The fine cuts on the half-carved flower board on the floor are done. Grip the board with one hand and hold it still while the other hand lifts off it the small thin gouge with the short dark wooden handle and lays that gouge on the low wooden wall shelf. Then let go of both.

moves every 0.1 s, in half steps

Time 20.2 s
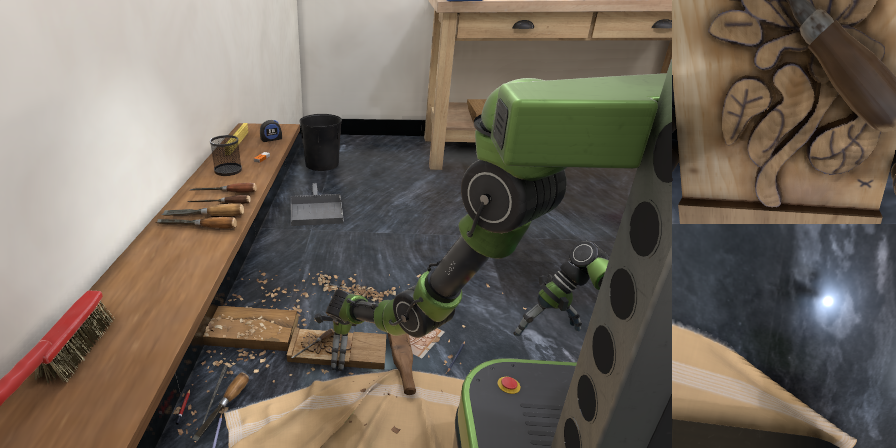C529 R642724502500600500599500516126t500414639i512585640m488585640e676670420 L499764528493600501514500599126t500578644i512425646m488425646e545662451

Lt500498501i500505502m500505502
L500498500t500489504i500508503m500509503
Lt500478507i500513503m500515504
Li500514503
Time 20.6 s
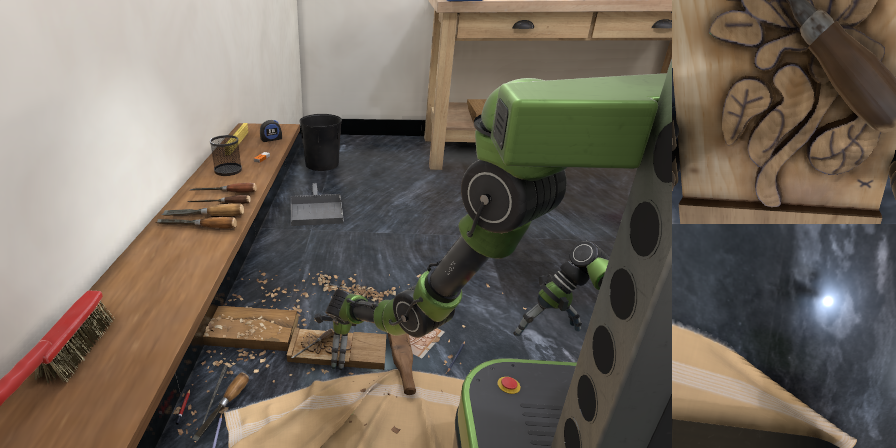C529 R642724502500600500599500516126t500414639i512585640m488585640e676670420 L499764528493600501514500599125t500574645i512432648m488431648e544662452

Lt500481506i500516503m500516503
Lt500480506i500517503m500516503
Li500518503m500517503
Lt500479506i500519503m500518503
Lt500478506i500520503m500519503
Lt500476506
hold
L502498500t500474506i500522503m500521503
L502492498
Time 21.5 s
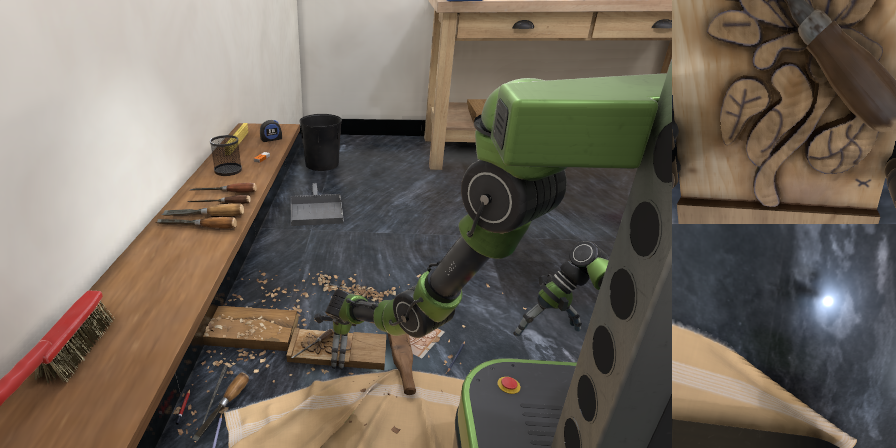C529 R642724502500600500599500516126t500414639i512585640m488585640e676670420 L499764528493600501514500599123t500573646i512433647m488433647e545662451

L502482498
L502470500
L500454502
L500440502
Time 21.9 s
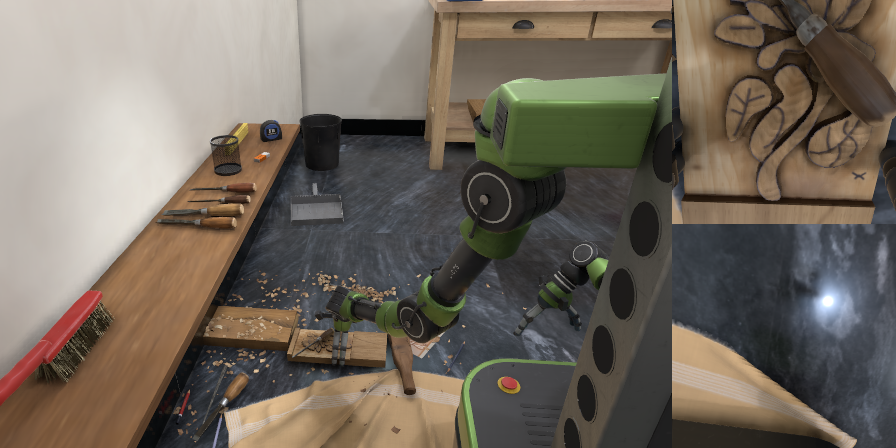C529 R642724502500600500599500516126t500414639i512585640m488585640e676670420 L500760528493600501514500599119t500570647i512434648m488434647e546664449

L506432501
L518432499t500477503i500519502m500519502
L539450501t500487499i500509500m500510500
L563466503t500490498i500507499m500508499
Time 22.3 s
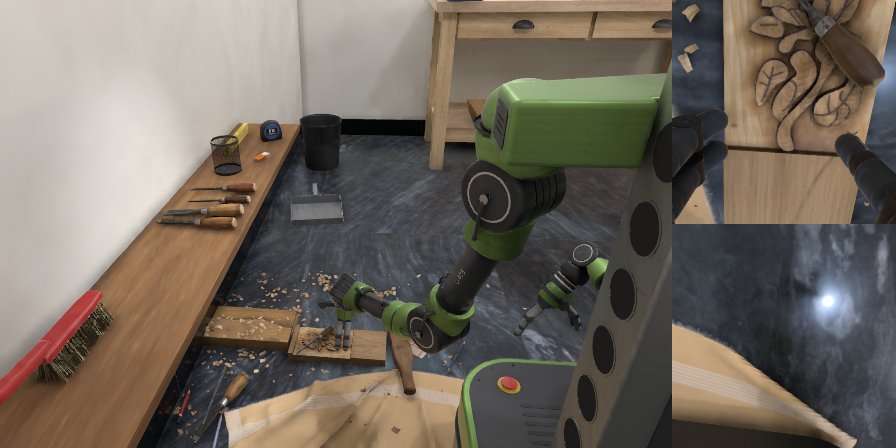C529 R642724502500600500599500516126t500414639i512585640m488585640e676670420 L502750528493600501514500599073t500544651i512455650m488454650e551666443

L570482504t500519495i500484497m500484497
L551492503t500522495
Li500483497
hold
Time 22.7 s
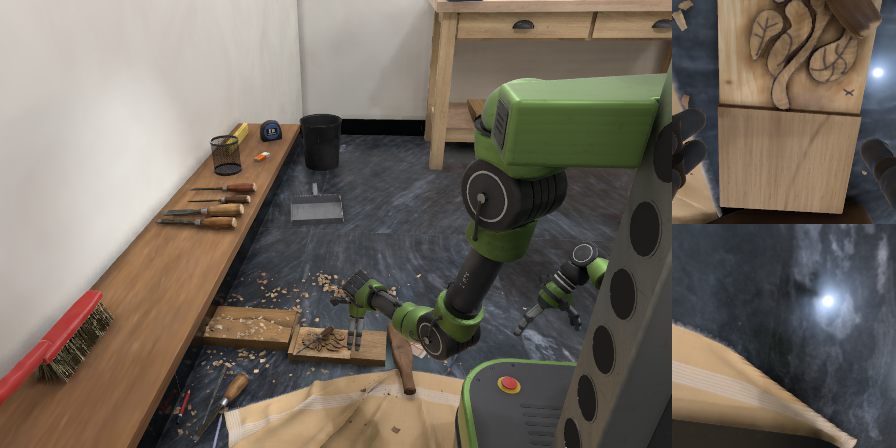C529 R642724502500600500599500516126t500414639i512585640m488585640e676670420 L511748529493600501514500599105t500562646i512440647m488440647e556668440

hold
Lt500502500i500497500m500497500
Lt500510500i500490500m500489500
Lt500518496i500482496m500481496
Lt500516496
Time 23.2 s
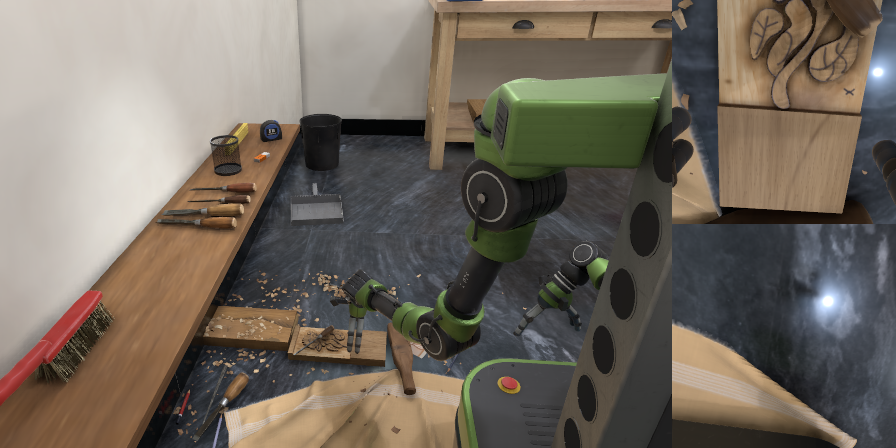C529 R642724502500600500599500516126t500414639i512585640m488585640e676670420 L511748529493600501514500599126t500572645i512429646m488428646e556668440

hold
Li500496499
hold
L488500502
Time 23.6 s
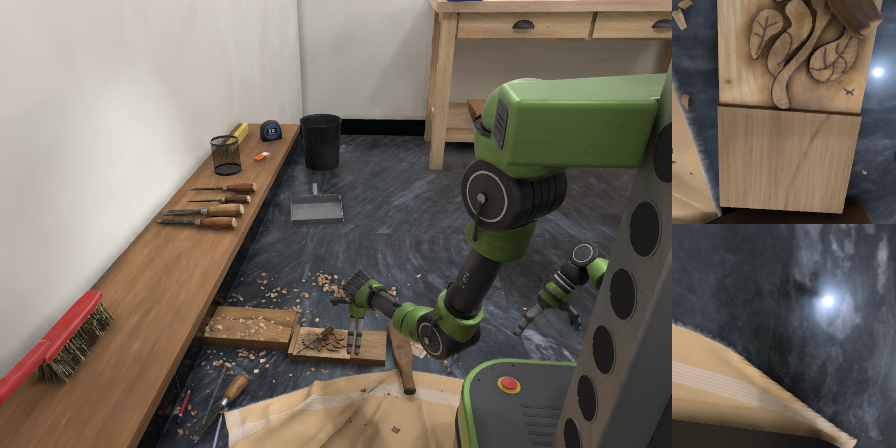C529 R642724502500600500599500516126t500414639i512585640m488585640e676670420 L511748529493600501514500599126t500581642i512419643m488420643e556668440

L468506504500500498500
L448520507499500494500
L435536509498498490500
L443550508498498488500
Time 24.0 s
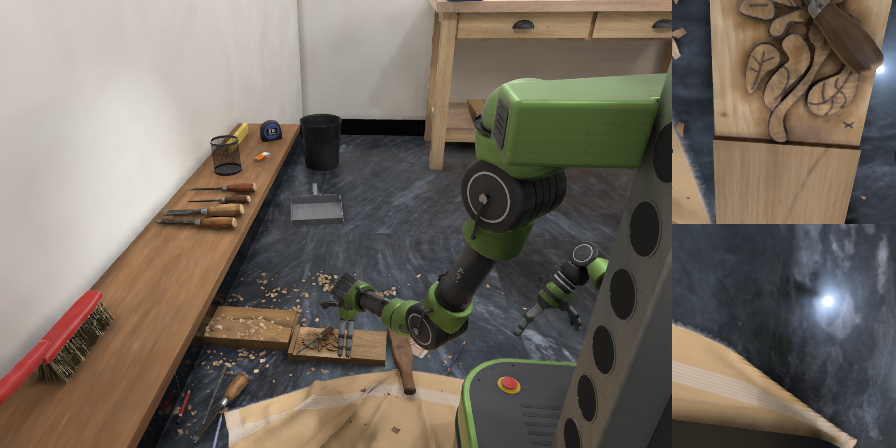C529 R642724502500600500599500516126t500414639i512585640m488585640e676670420 L503753530496600500513500599126t500581642i512420643m488420643e550666445

L462558505
L482556501501500494500
L494550499t500499501i500503501m500502501
L498538500t500497501
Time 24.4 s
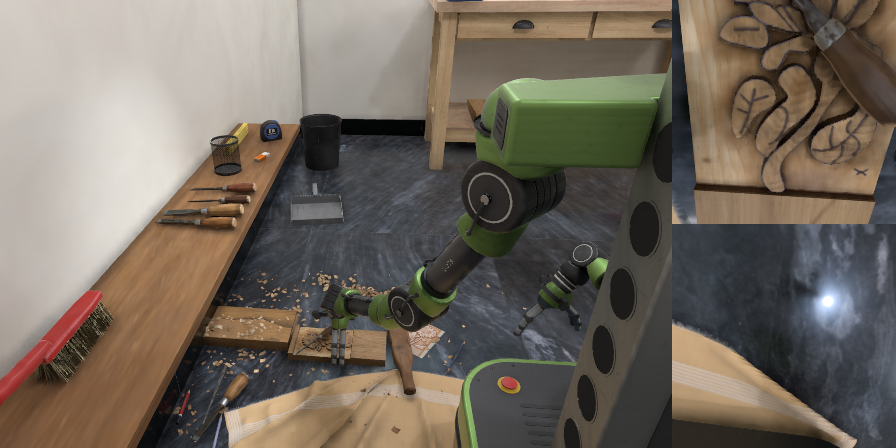C529 R642724502500600500599500516126t500414639i512585640m488585640e676670420 L500762530500600500513500599126t500581642i512421644m488420643e542661454

L500528500t500499501i500501501m500501501
L500516500t500496502i500502501m500503501
Lt500492504i500506503m500506503
Lt500499500i500501500m500501500
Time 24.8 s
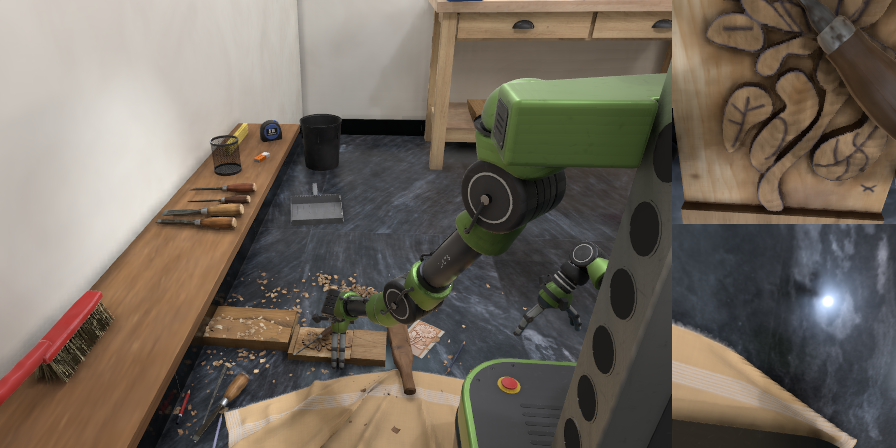C529 R642724502500600500599500516126t500414639i512585640m488585640e676670420 L500765531500600501513499599126t500578644i512423645m488423645e539658457

Lt500499500i500501500m500501500
Li500508502m500508502
L502500498t500501500i500510502m500510502
L502500498t500502499
Li500508501m500508501
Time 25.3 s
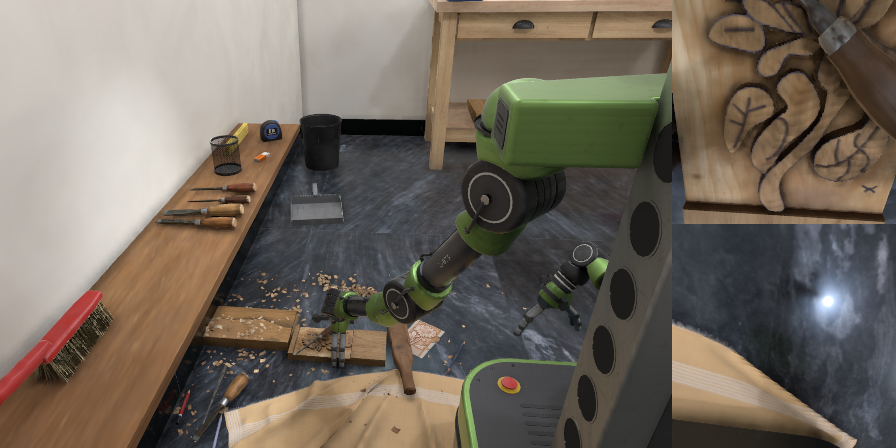C529 R642724502500600500599500516126t500414639i512585640m488585640e676670420 L500765530500600500513500599126t500581642i512428645m488428645e539658457

Li500508501m500508501
Li500508501m500509501
Lt500498501i500505502m500505502
L502502500502500500500t500494503i500507503m500507503
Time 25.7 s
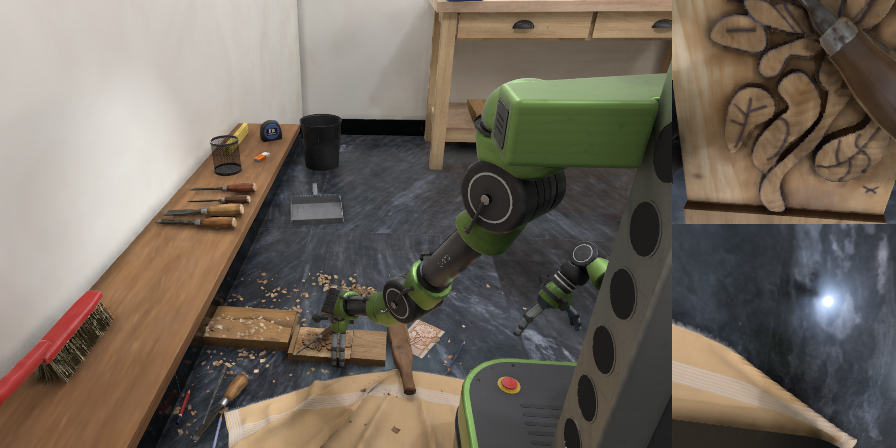C529 R642724502500600500599500516126t500414639i512585640m488585640e676670420 L500765530500600499513501599126t500581642i512431645m488432645e539658457

Lt500493504i500508503m500507503
Lt500494503i500508502m500508502
hold
Lt500495502
Li500507502m500507502
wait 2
L503502495
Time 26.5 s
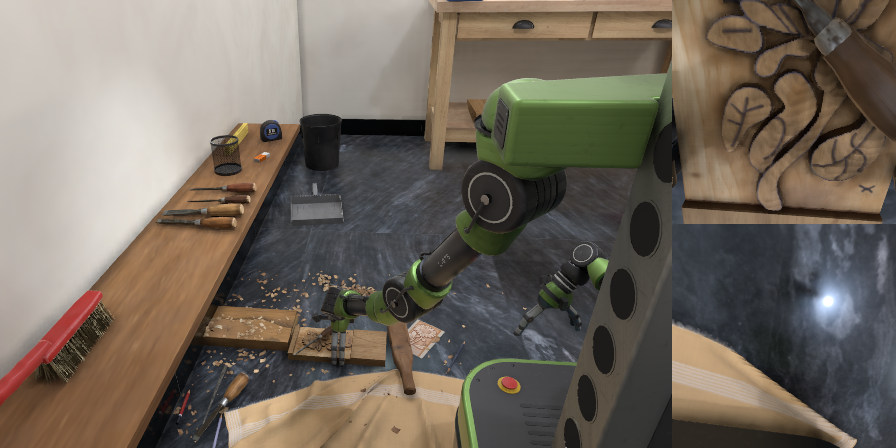C529 R642724502500600500599500516126t500414639i512585640m488585640e676670420 L499764531500600499513501599126t500578644i512433646m488433646e539658458

L504500497
L504498497
hold
L502500498
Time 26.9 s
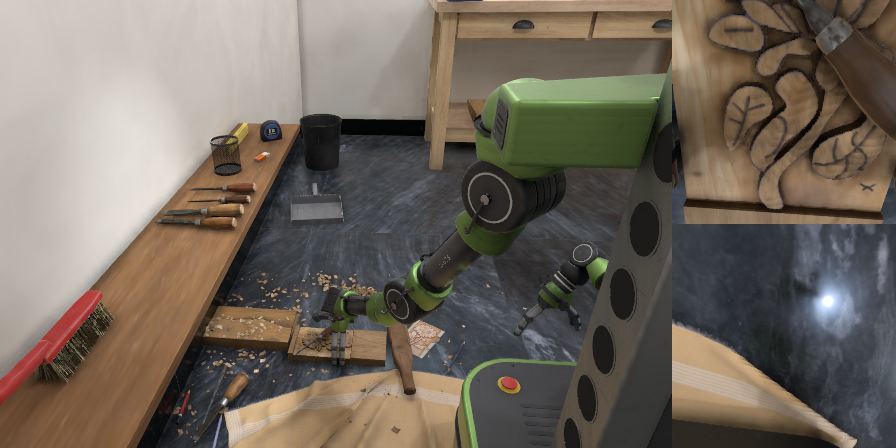C529 R642724502500600500599500516126t500414639i512585640m488585640e676670420 L500764531500600499513501599126t500578644i512434647m488434647e540658457

L502500498
Lt500494502i500507501m500507501
Lt500493503i500508501
Lt500492503m500508501
Lt500491504i500509502m500509502
Lt500496502i500504501m500504501
Lt500501500i500500501m500499500
Lt500502499i500498500m500498500
Lt500503498i500497500m500497500
Lt500504497i500496500m500496500
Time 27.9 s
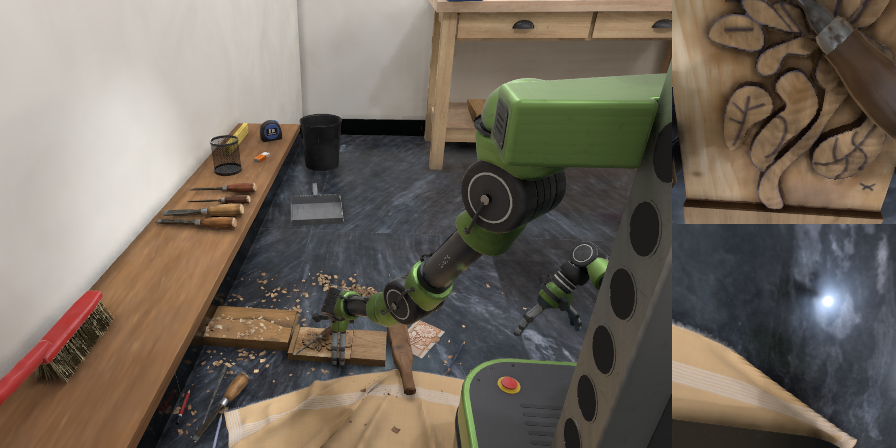C529 R642724502500600500599500516126t500414639i512585640m488585640e676670420 L500764531500600500513500599126t500580642i512432647m488432646e540659457

hold
Lt500500499
Lt500497502i500499500m500499500
L500498502500500500500t500495503
L501494506496500501500t500494503
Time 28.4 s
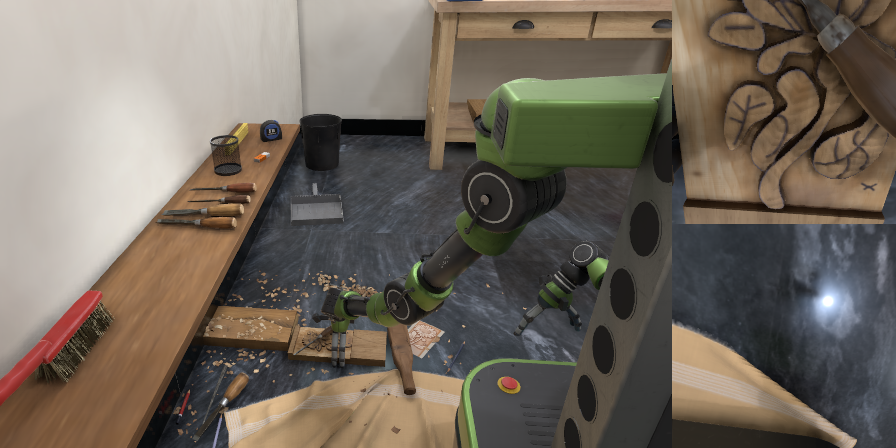C529 R642724502500600500599500516126t500414639i512585640m488585640e676670420 L500764531500600500513500599126t500580642i512429647m488429646e540659457

L502492510t500497502i500508500m500506500
Lt500503499m500508501
Lt500493503i500509501m500510501
Lt500491504
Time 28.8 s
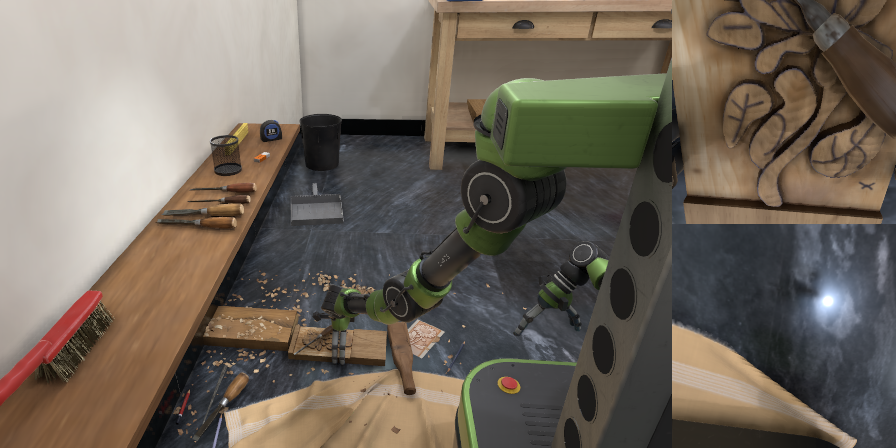C529 R642724502500600500599500516126t500414639i512585640m488585640e676670420 L500764531500600498513502599126t500579643i512434646m488434646e539658458

Lt500488505
Li500507502m500507502
Lt500490504i500509502m500509502
L500496500498500500500i500511502m500510502
Lt500489504m500511503
Lt500488504i500512502m500512502
hold
Lt500486505i500513503m500513503
Lt500485505i500514503m500514503
hold
L498498502t500484505i500516503m500516502
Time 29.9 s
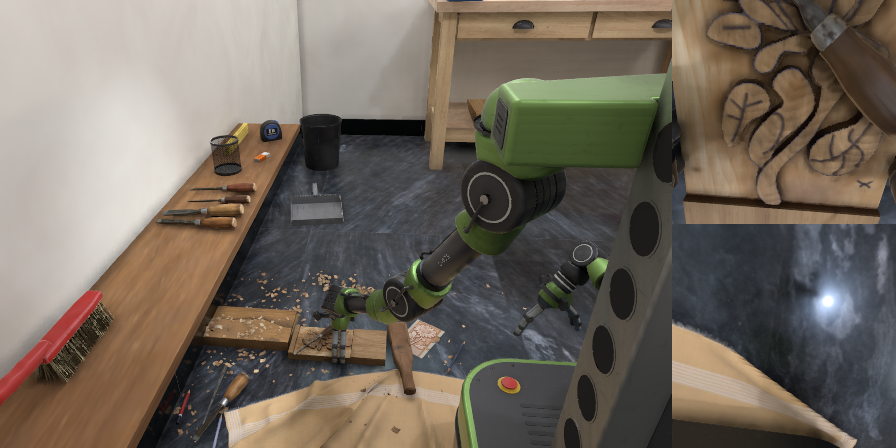C529 R642724502500600500599500516126t500414639i512585640m488585640e676670420 L500764532500600498513502599124t500575645i512434647m488434647e540658458

Lt500483505i500517503
Lt500482506i500518503m500518503
Lt500481506i500519503
Lt500480506i500520503m500519503
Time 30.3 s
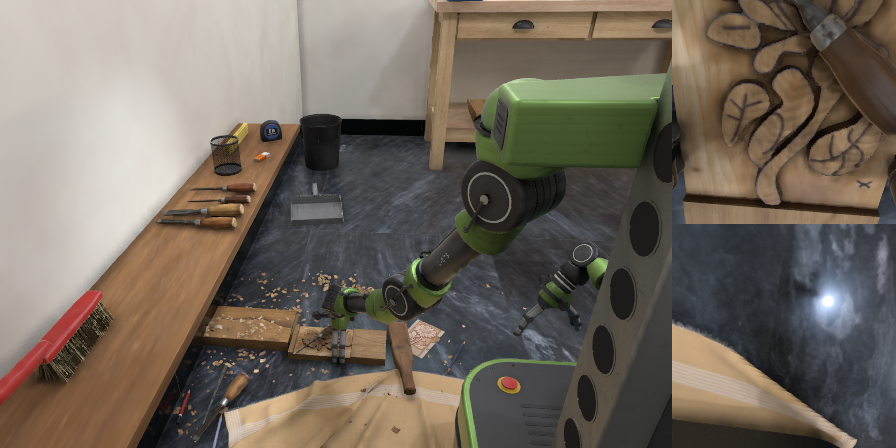C529 R642724502500600500599500516126t500414639i512585640m488585640e676670420 L500764532500600498513502599123t500574645i512434646m488434647e539657459

hold
Lt500478506i500521503m500521503
hold
Lt500476506i500523503m500523503
L500496500
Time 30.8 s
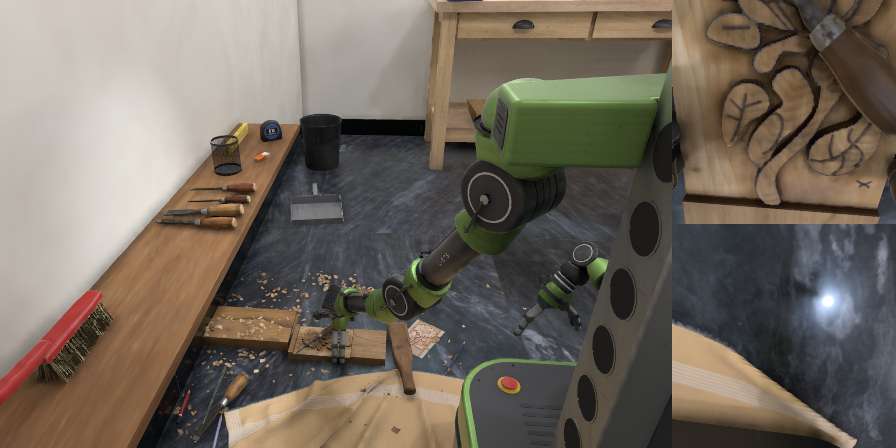C529 R642724502500600500599500516126t500414639i512585640m488585640e676670420 L500764532500600498513502599123t500574646i512434646m488434647e539657459

L500492498
L500488498
L502484500
L500478502i500524503m500524503
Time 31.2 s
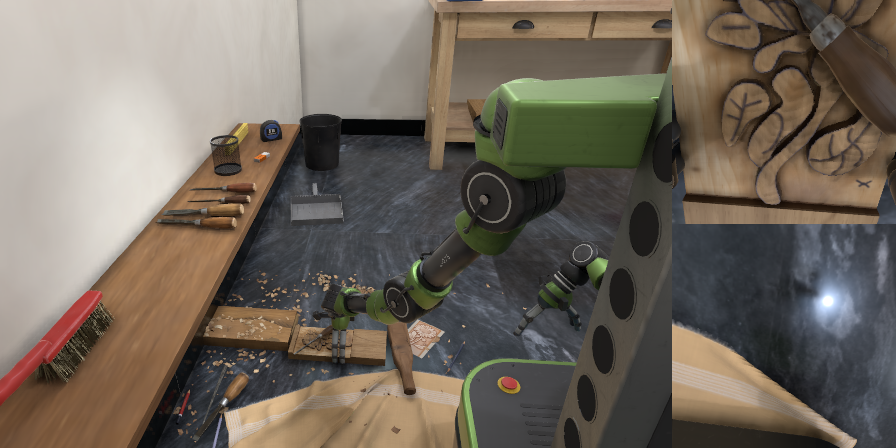C529 R642724502500600500599500516126t500414639i512585640m488585640e676670420 L500763532500600498513502599123t500574646i512434647m488434647e540658458

L500476502
L500478500
L500482500
hold
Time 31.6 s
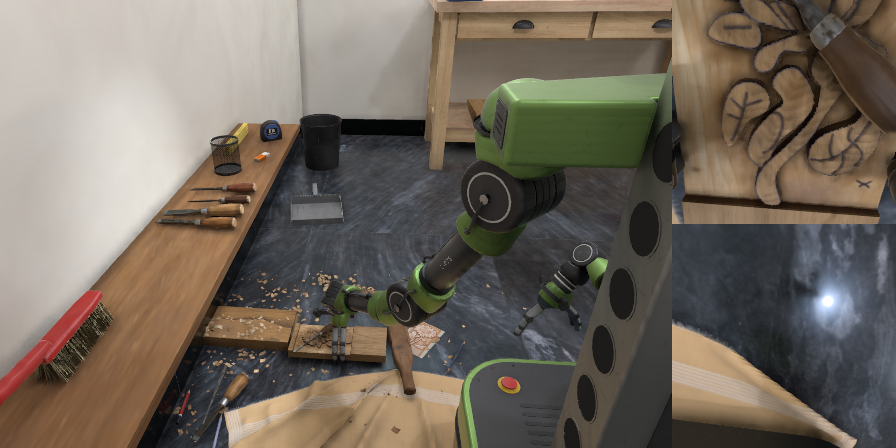C529 R642724502500600500599500516126t500414639i512585640m488585640e676670420 L500761532500600497513503599123t500574646i512434647m488434647e541660456

hold
hold
hold
hold
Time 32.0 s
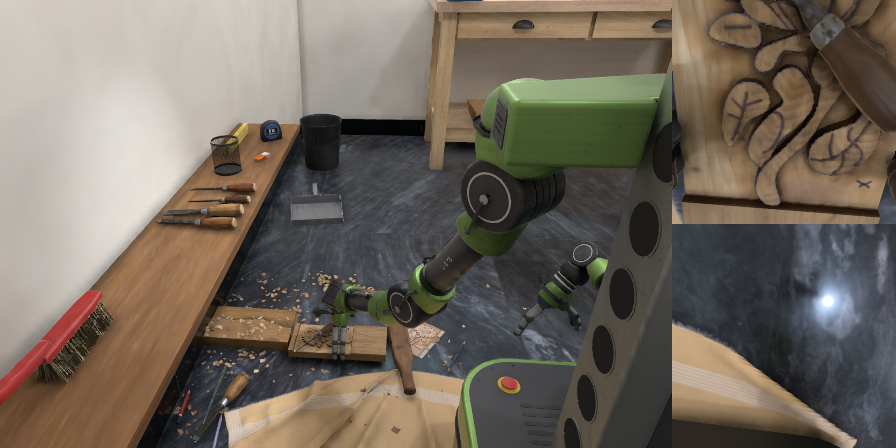C529 R642724502500600500599500516126t500414639i512585640m488585640e676670420 L500760532500600497513503599123t500574646i512434647m488434647e542660456

hold
L498494502
hold
hold
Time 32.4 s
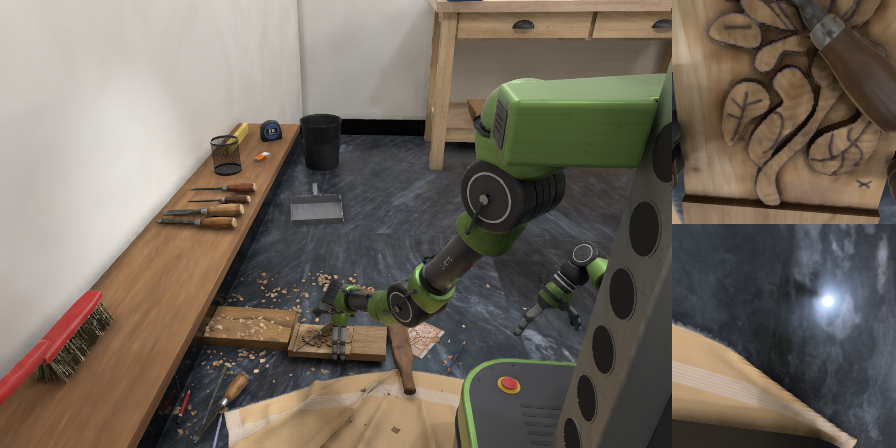C529 R642724502500600500599500516126t500414639i512585640m488585640e676670420 L500760532500600497513503599123t500574646i512434647m488434647e541659456

hold
L500488500
L500482500t500478506i500525503
L502472500
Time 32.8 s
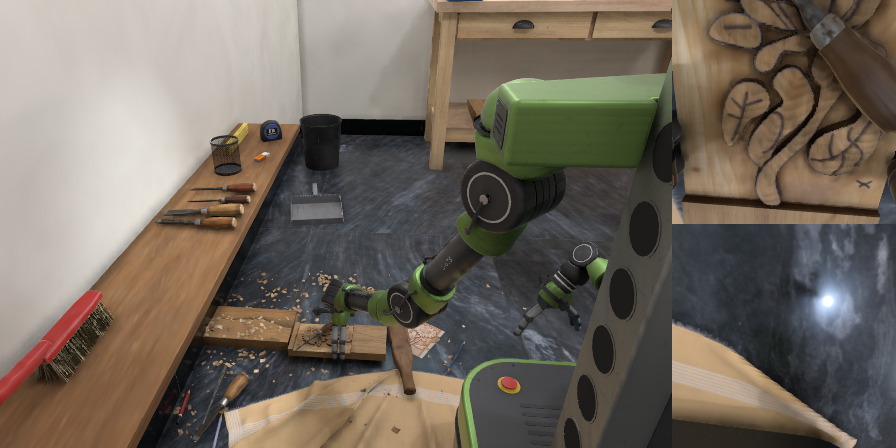C529 R642724502500600500599500516126t500414639i512585640m488585640e676670420 L500760532500600497513503599123t500574645i512434647m488434647e542660456

L502460500
L504448499
L506442499
L524446500
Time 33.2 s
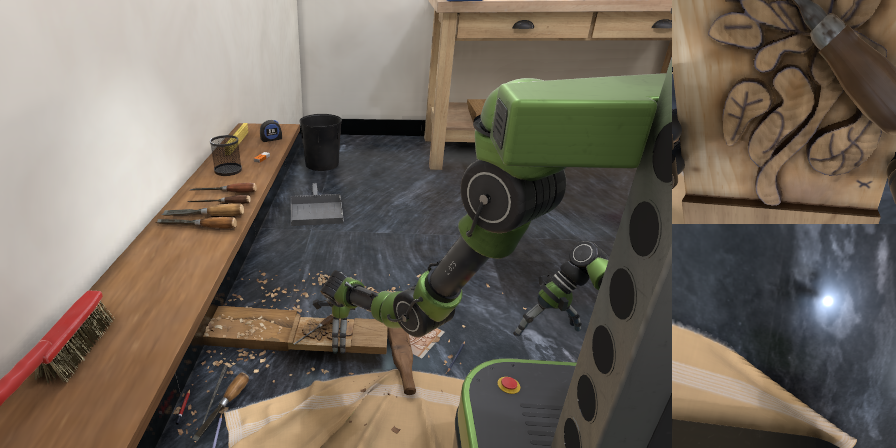C529 R642724502500600500599500516126t500414639i512585640m488585640e676670420 L501752532500600497513503599123t500574645i512434647m488434647e545662452

L547456500
L571470502
L586482503
L600490505500506500500
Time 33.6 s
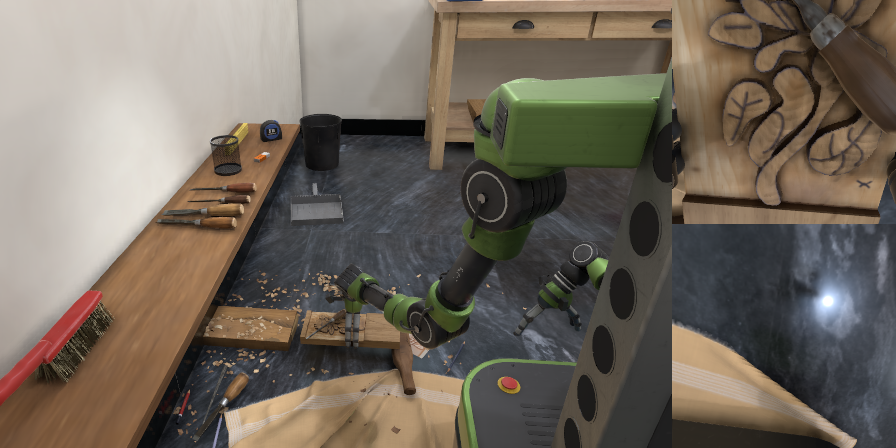C529 R642724502500600500599500516126t500414639i512585640m488585640e676670420 L510748532500600497513503599123t500574645i512434647m488434647e551666446

L611494505500512500500
L621494505500524500500
L627494504500534500500
L624494503500542500500
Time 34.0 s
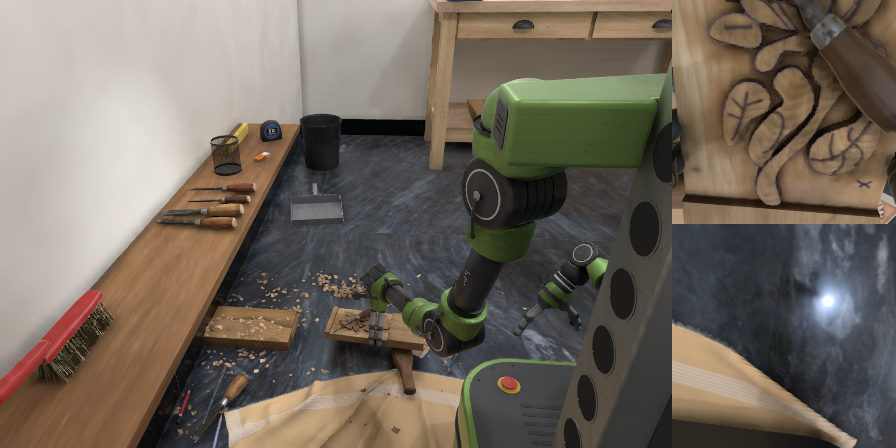C529 R642724502500600500599500516126t500414639i512585640m488585640e676670420 L532748533499600497527503596123t500574645i512434647m488434647e559668441

L618496502502546500500
L608494504502548500500
L600496503502548500500t500479506i500525503m500525503
L594494504500548500500
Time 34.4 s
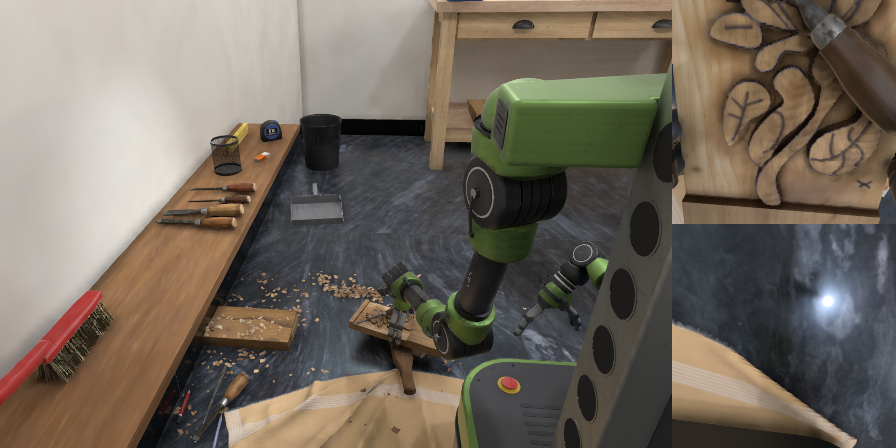C529 R642724502500600500599500516126t500414639i512585640m488585640e676670420 L550748533498600498552503586123t500574645i512435647m488435647e563669439

L590494505500546500500
L590494505500546500500
L588494503500546498500
L588494503500548498500
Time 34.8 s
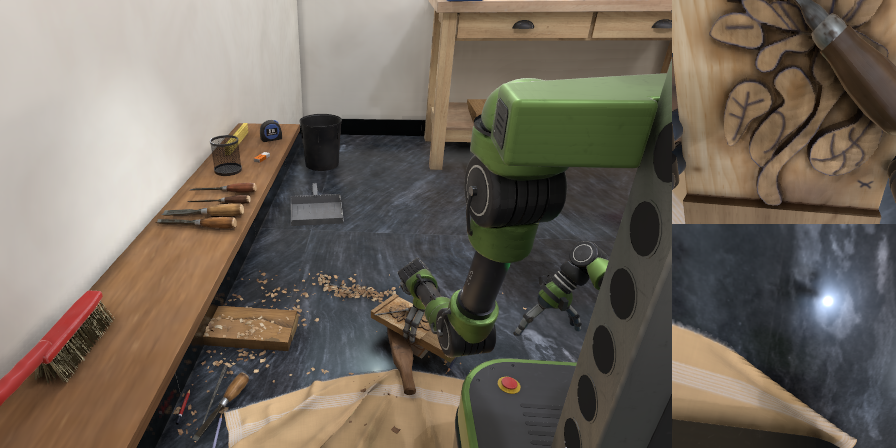C529 R642724502500600500599500516126t500414639i512585640m488585640e676670420 L565748534497600498573504569123t500575645i512435647m488435647e565669440

L588494503500548498500
L590496503500548500500
L592496504502548500500
L598494503502548500500
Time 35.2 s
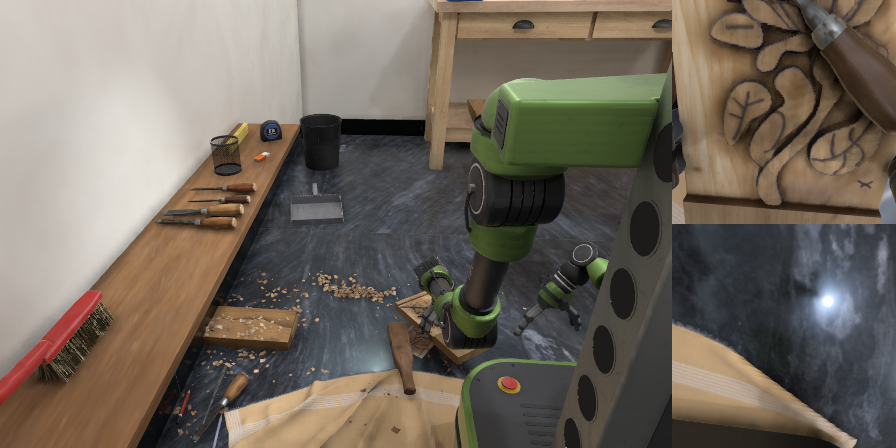C529 R642724502500600500599500516126t500414639i512585640m488585640e676670420 L580748535497600499589504546123t500575645i512435647m488435647e567668444

L604494502500546500500
L614494504500544500500
L625494505500542498500
L627494504500536498500
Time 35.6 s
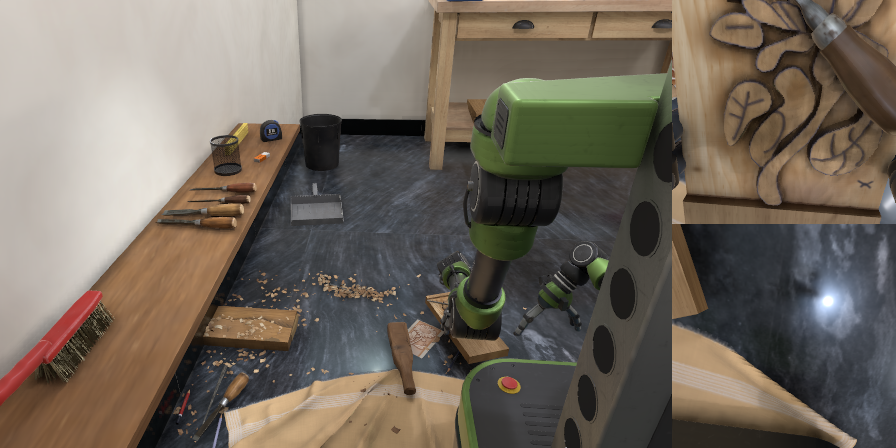C529 R642724502500600500599500516126t500414639i512585640m488585640e676670420 L599748535496600499597504522123t500575645i512435647m488435647e572666449

L623494505500526498500
L610494503500516500500
L600496503
L584500502
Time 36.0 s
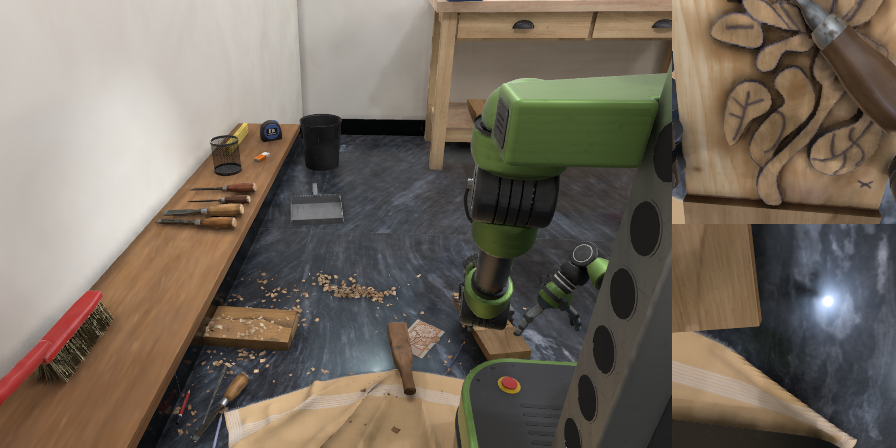C529 R642724502500600500599500516126t500414639i512585640m488585640e676670420 L617748536496600499599504512123t500575645i512435647m488435647e578663455

L569506502502500498500t500479506
L551516501
L535524502
L518530501
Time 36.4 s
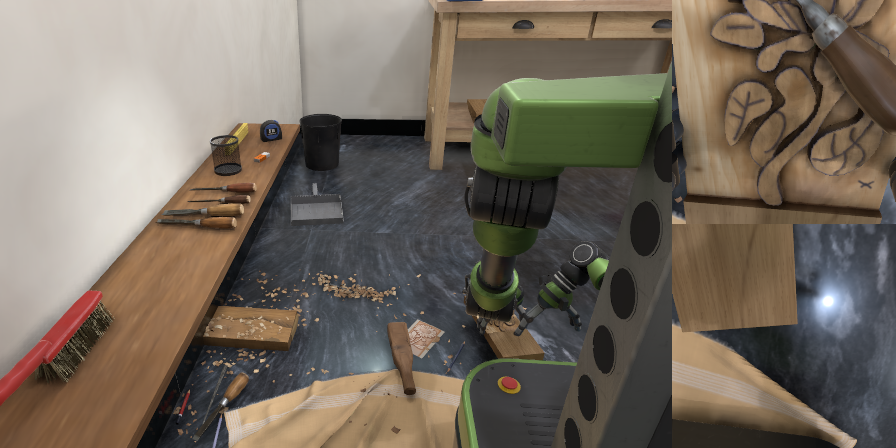C529 R642724502500600500599500516126t500414639i512585640m488585640e676670420 L625752536496600499599504513123t500575645i512435647m488435647e582661459

L508534501
L502534500
L500534500
L500530500
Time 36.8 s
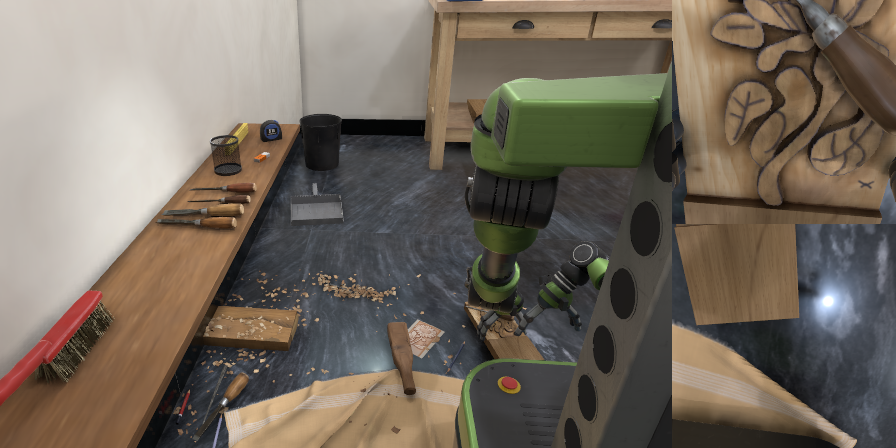C529 R642724502500600500599500516126t500414639i512585640m488585640e676670420 L626759536497600499599503513123t500575645i512435647m488435647e584658464

L500526500
L500514502
hold
L500498502
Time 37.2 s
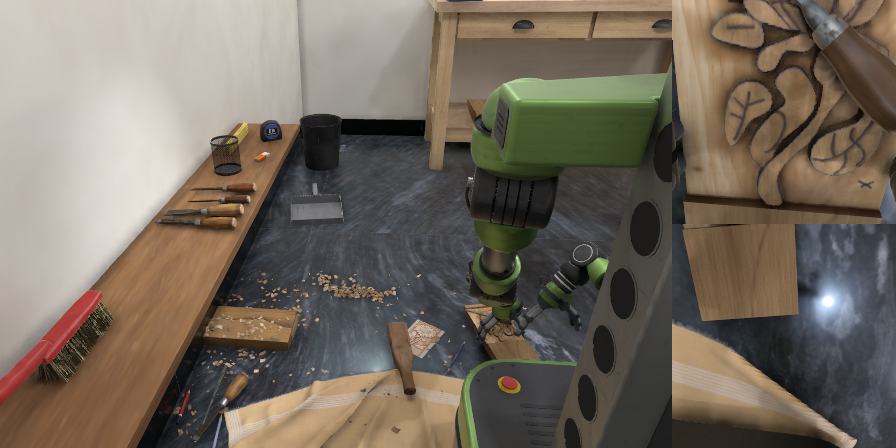C529 R642725502500600500599500516126t500414639i512585640m488585640e676670420 L626762536497600499599503513123t500575645i512435647m488435647e586656468

hold
hold
hold
L500496500
L500502500
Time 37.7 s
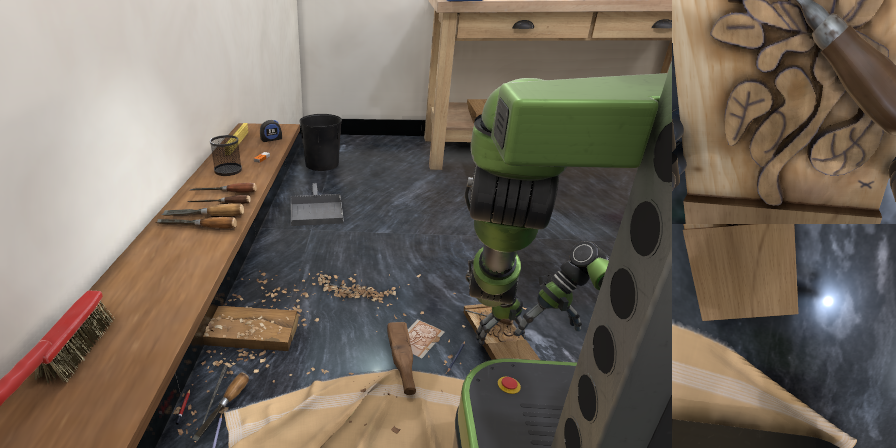C529 R642724502500600500599500516126t500414639i512585640m488585640e676670420 L626762536497600499599503513123t500575645i512435647m488435647e586656468

L500506500
L500510500
L502510502t500480506
L500510500
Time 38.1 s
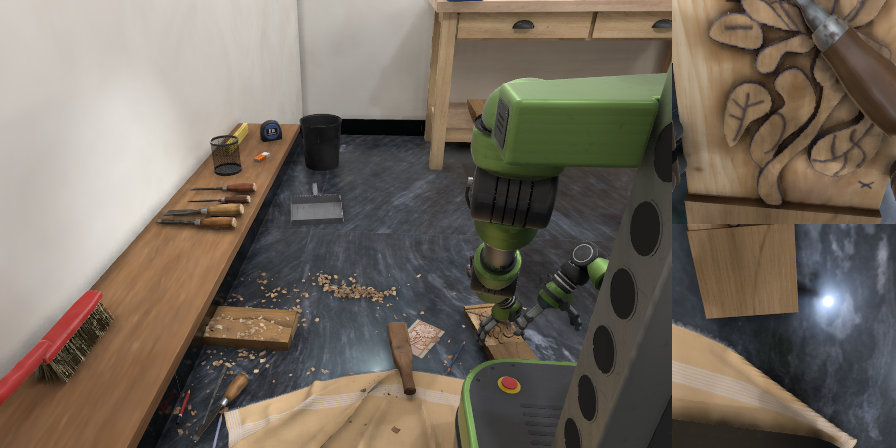C529 R642724502500600500599500516126t500414639i512585640m488585640e676670420 L626764536497600500599503513123t500575645i512435647m488435647e587654471

L500494498
hold
hold
hold
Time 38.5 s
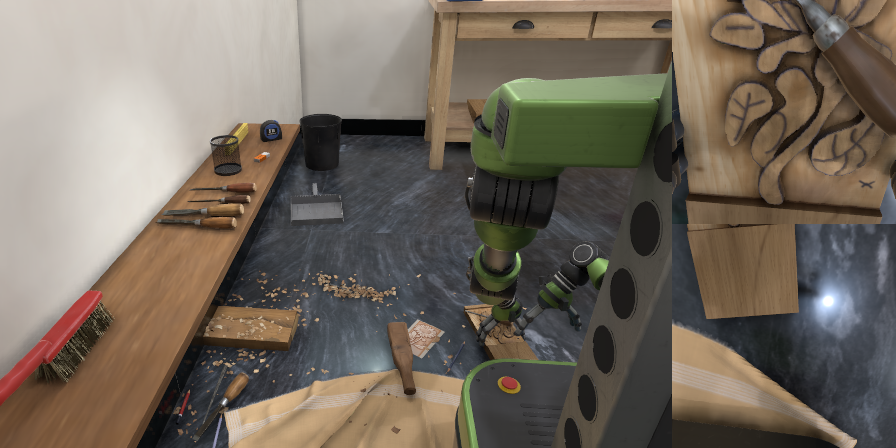C529 R642725502500600500599500516126t500414639i512585640m488585640e676670420 L626764536497600500599503513123t500576645i512436647m488436647e587654470

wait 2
L500498500t500486505i500516503m500516503
Lt500496502i500505501m500504501
Lt500501500i500499500m500499500
Lt500502499i500498500m500498500
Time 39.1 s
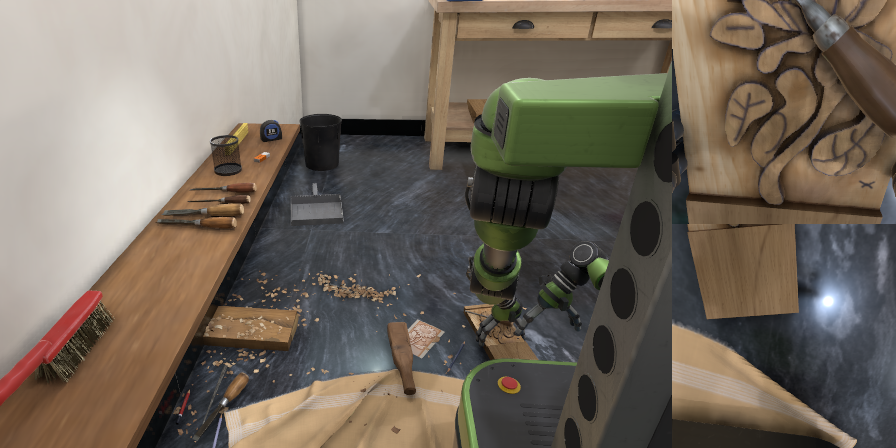C529 R642724502500600500599500516126t500414639i512585640m488585640e676670420 L626764536497600500599503513125t500577644i512435647m488435647e587654470

Lt500502499i500497500m500497500
Lt500503498i500495500m500495500
Lt500504497i500491498m500491498
Lt500502499m500492498
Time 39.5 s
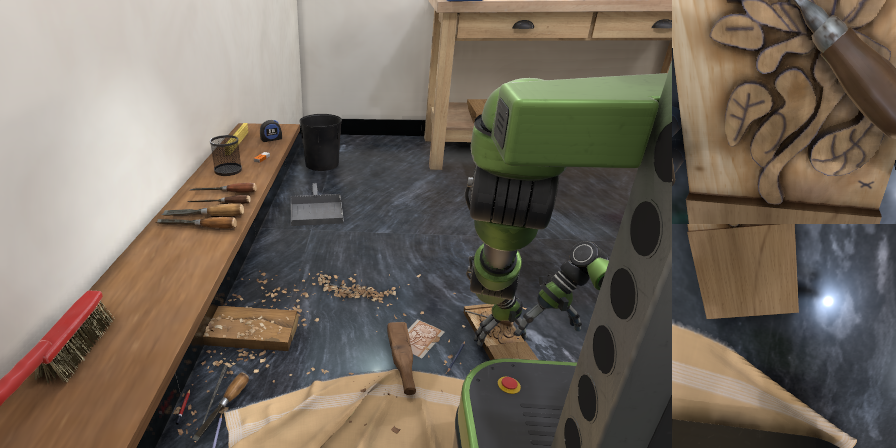C529 R642724502500600500599500516126t500414639i512585640m488585640e676670420 L626764536497600500599503513126t500581642i512427646m488427646e587654470

Lt500498501
Lt500496502
L500494500
L500480500i500499500
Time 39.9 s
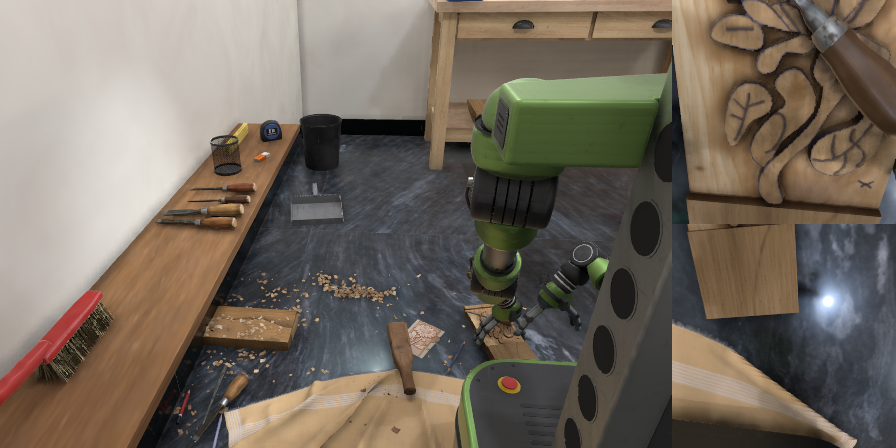C529 R642724502500600500599500516126t500414639i512585640m488585640e676670420 L626763536497600500599503513126t500579643i512424645m488424645e587654470

L500460500
L500434498
L500414500500498500500t500498502i500504502m500504502
L503404504500486500500t500491502i500512501m500511501
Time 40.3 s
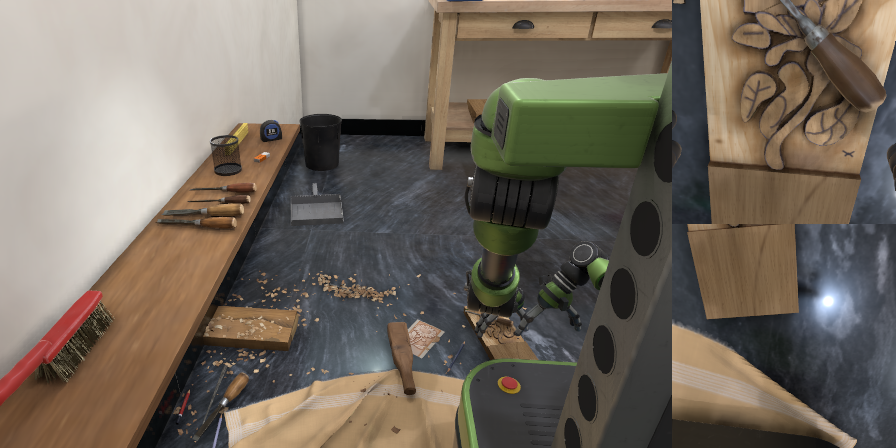C529 R642724502500600500599500516126t500414639i512585640m488585640e676670420 L626753536497600500599503513126t500577644i512425646m488425646e584660462

L506406511500474500500t500490502i500512501m500511501
L509424519500462498500t500489501i500512500m500512500
R498500500 L512446522498458498500t500488500i500512500m500512500
R495504507 L512466522498456498500t500489500i500512500m500512500
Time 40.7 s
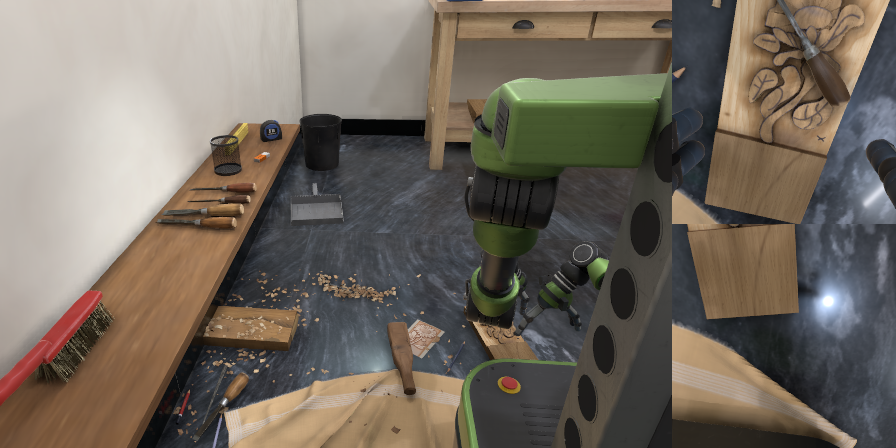C529 R642725502500600500599500516126t500414639i512585640m488585640e676670420 L628741539498600499594503533103t500562646i512442647m488442647e582663456

R488510514 L514478522498454498500t500489500i500512500m500512500
R482518523 L512486522500454498500t500489500i500512500m500512500
R475528531500498498500 L515488526500454498500t500489500i500512500m500512500
R467536534 L513492526501456496500t500489500i500512500m500512500
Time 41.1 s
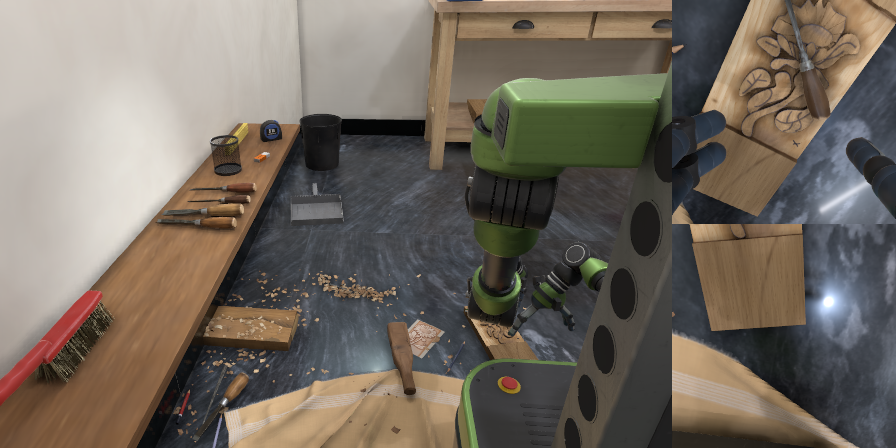C529 R639728506501600499599499516126t500414639i512585640m488585640e675670424 L630739543499600497583502556076t500549646i512456647m488456647e583662457

R465544530504500499500 L513494526499456496500t500489500i500512500m500512500
R463552523508502501500 L510498525499456496500t500489500i500512500m500512500
R467556510513504502500 L510498525499456496500t500489500i500511500m500511500
R471554499515504504500 L510498523502460498500t500488500i500505500m500505500
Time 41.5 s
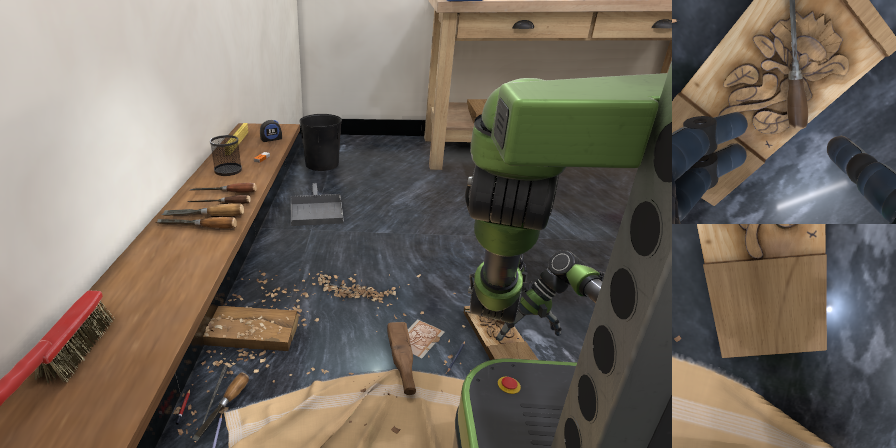C529 R633737510501600503599499515126t500414639i512585640m488585640e673669428 L632738547503600497566501575050t500536646i512469647m488469647e585661459

R480546489515504504500 L509498517502466498500t500495500i500504500m500504500
R486536488513502504500 L506500513500474498500i500501500m500501500
R492524489 L504498510500482498500t500496498i500505499m500505499
R495514493 Lt500498500i500501500m500501500
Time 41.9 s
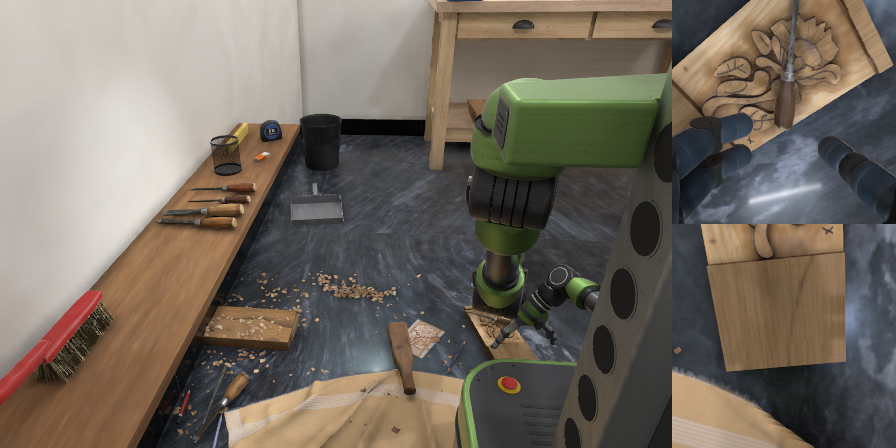C529 R631743508499600509599500514126t500414639i512585640m488585640e673669425 L633738549504600497554500584041t500530645i512472646m488472646e587660460

R497506496502500502500 L500498502t500494499i500503500m500503500
Lt500500501i500499500m500499500
hold
Li500499500m500499500
Lt500501500
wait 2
R498498500
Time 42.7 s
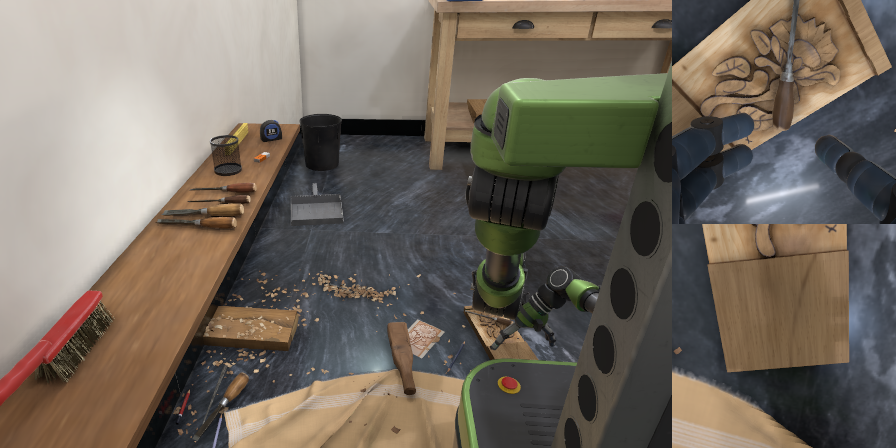C529 R630743508499599510599500514126t500414639i512585640m488585640e673670424 L633738550504600497553500585040t500529646i512472646m488472646e587660460

L500500498
hold
hold
hold
R500522502t500504503i500495503m500495503 L502518500t500499500
